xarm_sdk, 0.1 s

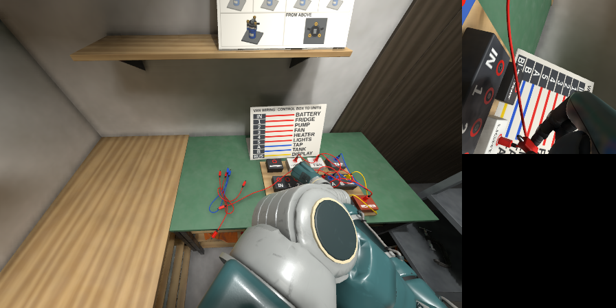R 77 -587 941, 7 -86 -50, 100 8 2, 1, tips 16 35 124, 17 57 125, 7 45 62, -10 43 55, -22 42 51. Base. Head -54 49. Camera 94 -66 1521, 39 -53 -76, -80 -59 0
arm.set_servo_cartesian([76.9, -586.6, 940.6, 178.1, 60.2, 92.7])
arm.set_gripper_position(8)
arm.move_thumb(15.9, 35.4, 124.2)
arm.move_index(16.7, 57.2, 125.2)
arm.move_middle(6.6, 45.4, 62.4)
arm.move_ring(-9.9, 43.0, 55.4)
arm.move_little(-21.7, 41.5, 50.6)
base.move(0.0, 0.0, 0.0)
head.move(-53.6, 49.1)

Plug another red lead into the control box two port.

arm.set_servo_cartesian([76.4, -592.2, 910.2, 183.8, 65.8, 100.3])
arm.set_gripper_position(4)
arm.move_thumb(18.3, 47.5, 120.1)
arm.move_index(18.3, 45.6, 120.9)
arm.move_middle(6.6, 45.4, 63.0)
arm.move_ring(-10.2, 43.4, 55.8)
arm.move_little(-21.2, 41.1, 51.1)
base.move(-0.1, 0.0, 0.0)
